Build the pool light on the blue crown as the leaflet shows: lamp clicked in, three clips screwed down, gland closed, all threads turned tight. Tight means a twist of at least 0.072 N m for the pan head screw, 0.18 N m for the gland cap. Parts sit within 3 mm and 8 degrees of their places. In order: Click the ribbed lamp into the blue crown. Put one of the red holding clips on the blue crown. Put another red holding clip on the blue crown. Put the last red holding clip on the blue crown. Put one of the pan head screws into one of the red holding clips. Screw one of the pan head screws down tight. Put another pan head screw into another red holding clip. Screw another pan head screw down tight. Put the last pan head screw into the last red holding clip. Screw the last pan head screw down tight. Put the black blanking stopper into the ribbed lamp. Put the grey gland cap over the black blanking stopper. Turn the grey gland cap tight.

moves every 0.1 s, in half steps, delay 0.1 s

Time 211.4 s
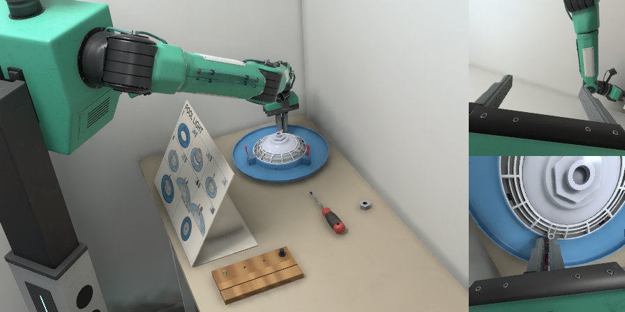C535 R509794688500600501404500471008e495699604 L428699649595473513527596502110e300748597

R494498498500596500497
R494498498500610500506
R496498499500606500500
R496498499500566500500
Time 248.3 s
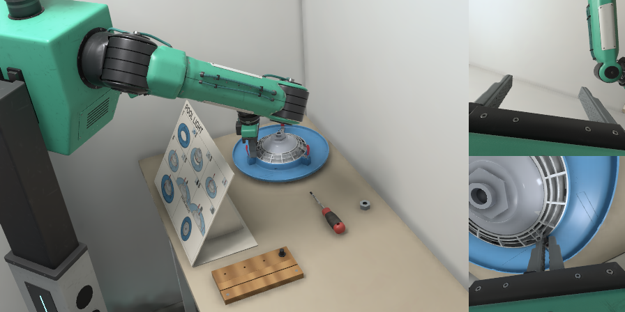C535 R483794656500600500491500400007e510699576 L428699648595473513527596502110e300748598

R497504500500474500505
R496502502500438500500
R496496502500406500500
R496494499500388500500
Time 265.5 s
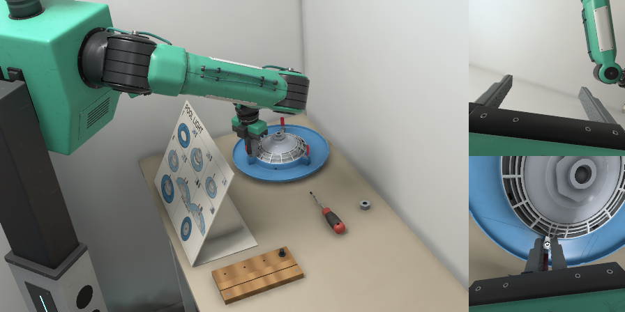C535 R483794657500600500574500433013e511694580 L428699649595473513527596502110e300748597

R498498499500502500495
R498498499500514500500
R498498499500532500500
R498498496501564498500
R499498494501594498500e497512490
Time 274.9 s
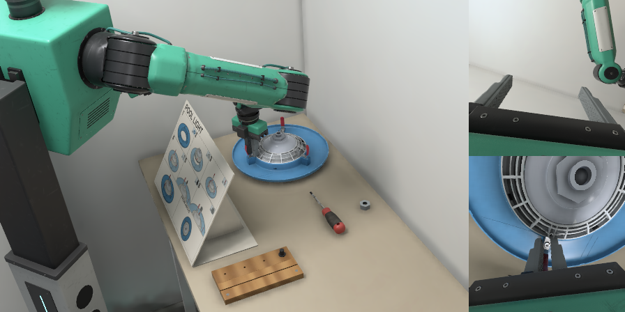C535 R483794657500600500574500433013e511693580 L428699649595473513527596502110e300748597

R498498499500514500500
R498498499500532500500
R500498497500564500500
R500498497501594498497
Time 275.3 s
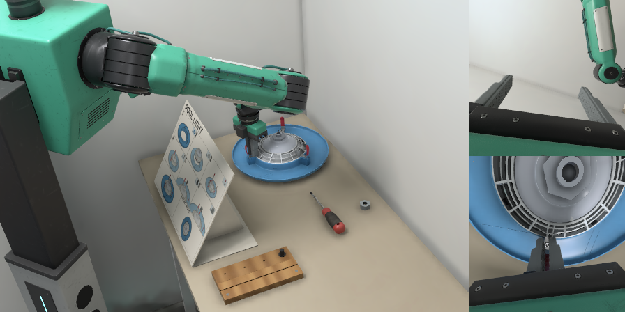C535 R483794657500600500562500422008e511694580 L428699649595473513527596502110e300748597

R498498496501610498500
R498498496501606498500
R498498496500566500500
R497498498500526500500
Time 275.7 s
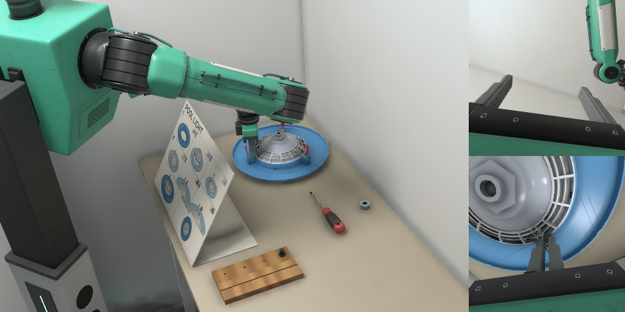C535 R483794656500600500494500400007e510698576 L428699649595473513527596502110e300748597

hold
hold
R497498500500488500506
R497498500500472500500
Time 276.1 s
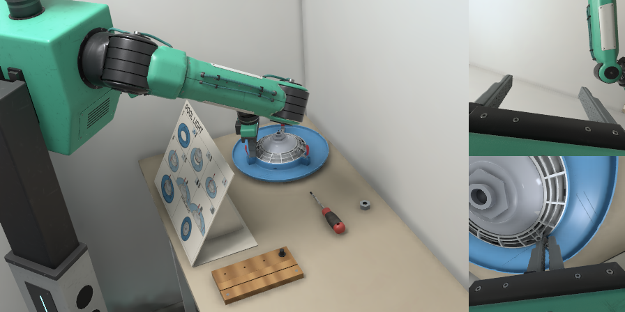C535 R483794656500600500489500401007e509699576 L428699649595473513527596502110e300748597

R497498500500438500500e504484515
R496498502500404500500
R498496503500386500500
R496498502499392502500
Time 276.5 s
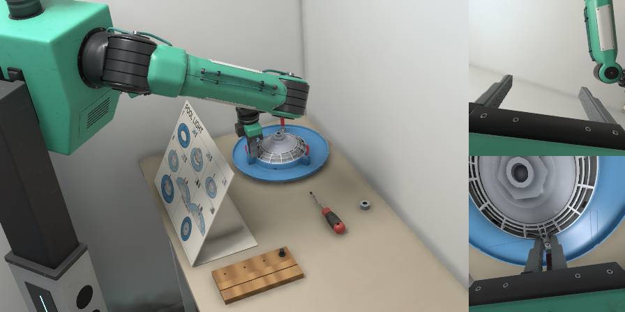C535 R483794657500600500540500409013e510696578 L428699649595473513527596502110e300748597

R497496500500432500500
R497498500500474500500
hold
hold
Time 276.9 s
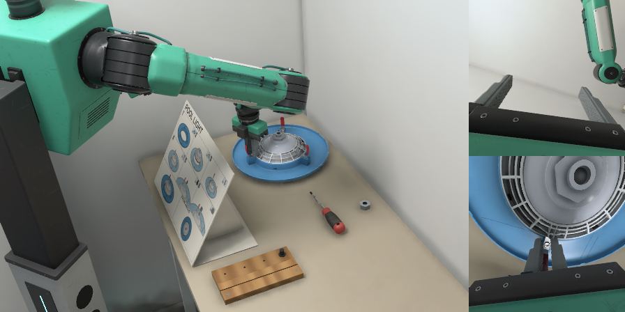C535 R483794657500600500574500433013e511694580 L428699649595473513527596502110e300748597

R498498499500514500494
R498498499500534500500
R498498496501566498500e498508496
R498498496501594498500
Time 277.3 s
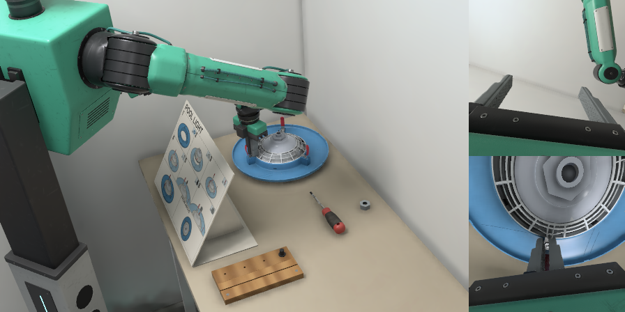C535 R483794657500600500562500421008e511695579 L428699649595473513527596502110e300748597

R499498494500610500500
R498498496500604500500
R498498496500566500500
R497498498500526500500
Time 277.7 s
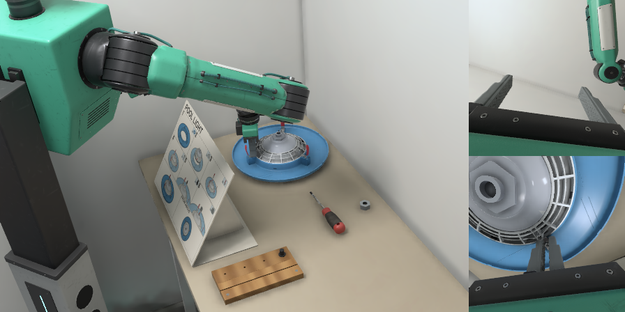C535 R483794656500600500494500400008e510698576 L428699649595473513527596502110e300748597

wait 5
R496498499
hold
hold
R496498499500490500505
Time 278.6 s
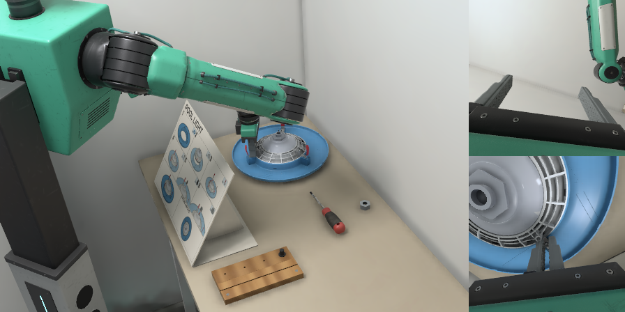C535 R483794656500600500489500401008e510699576 L428699649595473513527596502110e300748597

R496498499500472500500
R496496502500438500500
R498496503500404500500e505478521
R498498503498388499500
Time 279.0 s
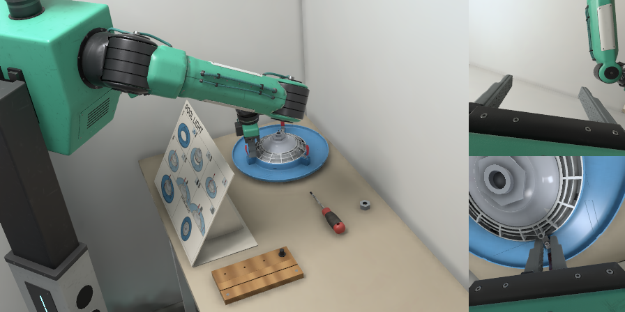C535 R482794656500600500520500402013e510698577 L428699649595473513527596502110e300748597

R498498503498392499500
R494498501500430500500
hold
R498496499500496500500
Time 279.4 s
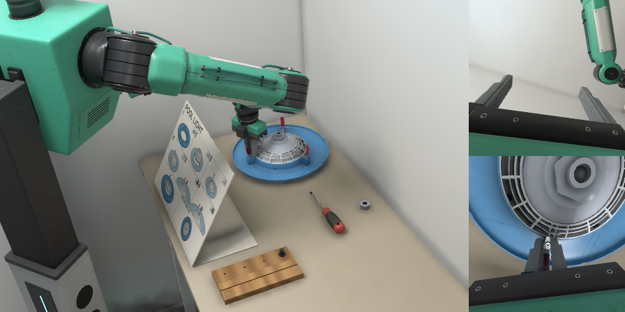C535 R482794657500600500574500432013e511694580 L428699649595473513527596502110e300748597

hold
hold
R498498499500514500495
R497498498500532500500
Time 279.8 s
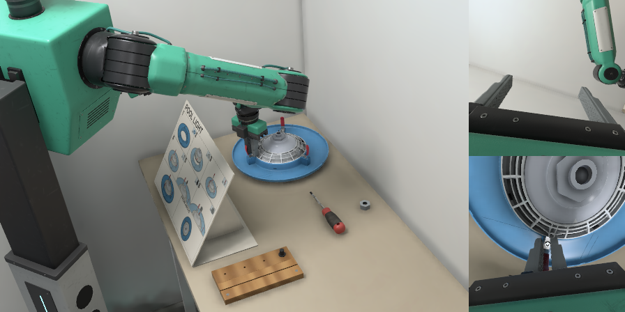C535 R482794657500600500573499432013e511694580 L428699649595473513527596502110e300748597

R498498496500566500500
R498498496501594498500
R498498496501610498497e494516488
R498498496501604498506
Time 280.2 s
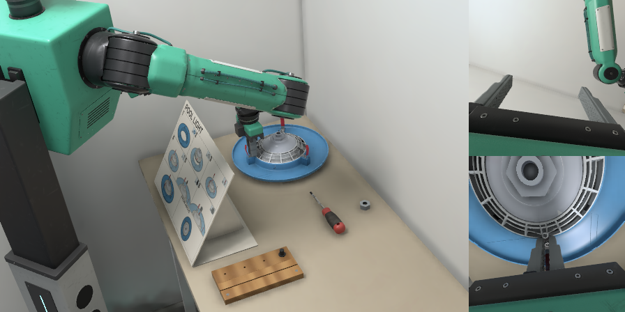C535 R483794657501600500529499404008e510696578 L428699649595473513527596502110e300748597

R498498496500568500500
R497498498500526500500
hold
hold
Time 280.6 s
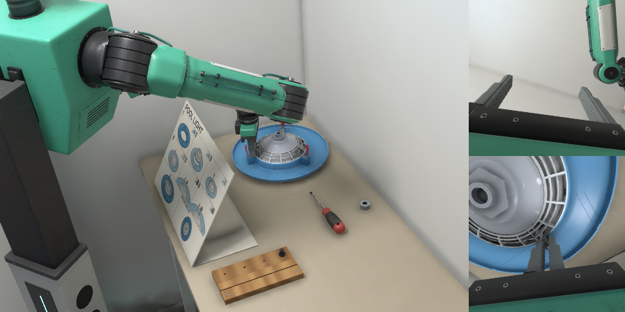C535 R483794656500600499488499401008e509698576 L428699649595473513527596502110e300748598

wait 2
R497498498500488500510
R497498500500472500505
R497498500500438500500
R498498503500406500500
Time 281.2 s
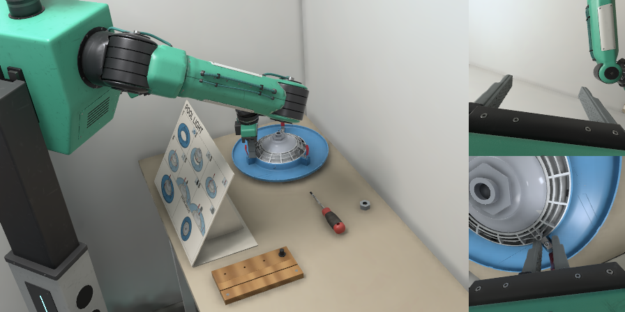C535 R483794656500600499498499400013e510698577 L428699649595473513527596502110e300748598

R498498503499388502500e506478519
R497498505499392502500
R496498502500432500500
R497498498500474500500
